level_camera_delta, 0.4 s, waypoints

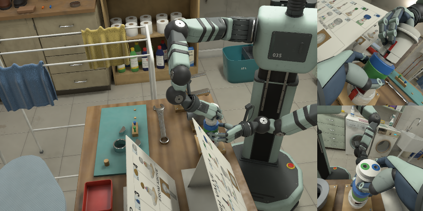R 160 777 911, 25 84 47, 90 -2 -44, 38, tips 16 14 104, 21 64 105, 5 65 105, -8 36 47. L 167 857 911, -91 8 40, 41 2 91, 51, tips 16 -9 105, 20 -73 107, 6 -72 105, -9 -37 48. Base. Camera 950, -3 62 78, 100 6 0

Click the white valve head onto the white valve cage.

R497512501500500501485t500535488i497481496m499482494r500500500 L499508500501500498485t500461488i498511500m498523494r500500499 B500500500
